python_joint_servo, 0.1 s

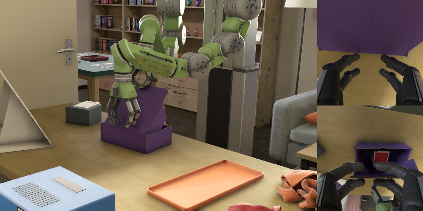R joints -30 -28 72 83 114 148 46, 432 -24 952, 25 5 -97, -17 98 0, 20, tips 19 -18 131, 18 18 131, -18 18 130, -18 -18 131. L joints -15 22 30 56 127 138 62, 586 68 864, 0 0 -100, -18 98 0, 43, tips 18 30 146, 18 -30 147, -18 -31 147, -18 30 147. Torso joints 699. Base. Camera 1509 1186 1283, -68 -69 -24, -72 70 2
right.servo_j([-0.517, -0.488, 1.255, 1.451, 1.991, 2.590, 0.810])
right.gripper.move(0.020)
right.move_thumb(0.019, -0.018, 0.131)
right.move_index(0.018, 0.018, 0.131)
right.move_middle(-0.018, 0.018, 0.130)
right.move_ring(-0.018, -0.018, 0.131)
left.servo_j([-0.253, 0.387, 0.527, 0.977, 2.215, 2.414, 1.087])
left.gripper.move(0.043)
left.move_thumb(0.018, 0.030, 0.146)
left.move_index(0.018, -0.030, 0.147)
left.move_middle(-0.018, -0.031, 0.147)
left.move_ring(-0.018, 0.030, 0.147)
torso.move(0.699)
base.move(0.000, 0.000, 0.000)

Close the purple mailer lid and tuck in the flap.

right.servo_j([-0.517, -0.497, 1.302, 1.426, 1.965, 2.620, 0.783])
right.move_thumb(0.019, -0.019, 0.131)
right.move_middle(-0.018, 0.019, 0.131)
left.servo_j([-0.258, 0.397, 0.516, 0.985, 2.204, 2.429, 1.054])
left.gripper.move(0.044)
left.move_thumb(0.018, 0.030, 0.147)
left.move_middle(-0.018, -0.030, 0.146)
torso.move(0.689)
